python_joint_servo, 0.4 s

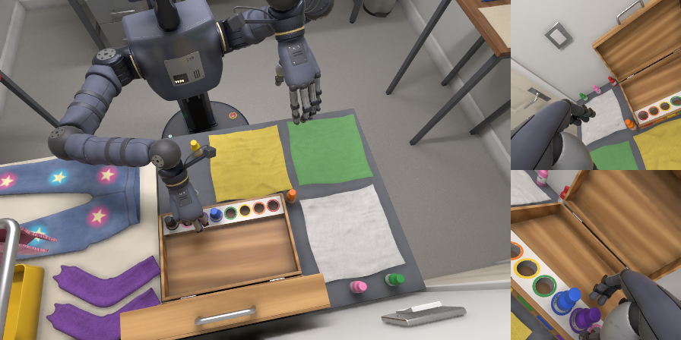R joints 100 29 -83 87 67 -83 57, 640 -110 79, 0 -1 -100, 100 -1 0, 44, tips 15 17 125, 24 76 125, 6 76 125, -10 40 66, -22 39 60. L joints 135 35 -88 76 95 -98 42, 541 189 334, 0 0 -100, -100 0 0, 96, tips 15 12 123, 21 -106 124, 4 -106 125, -13 -107 122, -28 -104 102. Torso joints 448. Base. Camera 907 -32 863, -39 14 -91, 37 93 -1
right.servo_j([1.748, 0.514, -1.444, 1.512, 1.167, -1.449, 0.999])
right.gripper.move(0.044)
right.move_thumb(0.015, 0.017, 0.125)
right.move_index(0.024, 0.076, 0.125)
right.move_middle(0.006, 0.076, 0.125)
right.move_ring(-0.010, 0.040, 0.066)
right.move_little(-0.022, 0.039, 0.060)
left.servo_j([2.354, 0.603, -1.535, 1.332, 1.655, -1.707, 0.738])
left.gripper.move(0.096)
left.move_thumb(0.015, 0.012, 0.123)
left.move_index(0.021, -0.106, 0.124)
left.move_middle(0.004, -0.106, 0.125)
left.move_ring(-0.013, -0.107, 0.122)
left.move_little(-0.028, -0.104, 0.102)
torso.move(0.448)
base.move(0.000, 0.000, 0.000)

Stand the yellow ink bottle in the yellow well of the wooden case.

right.servo_j([1.791, 0.500, -1.413, 1.486, 1.201, -1.496, 0.972])
right.move_thumb(0.015, 0.017, 0.124)
right.move_middle(0.006, 0.077, 0.125)
right.move_ring(-0.010, 0.040, 0.065)
right.move_little(-0.021, 0.039, 0.060)
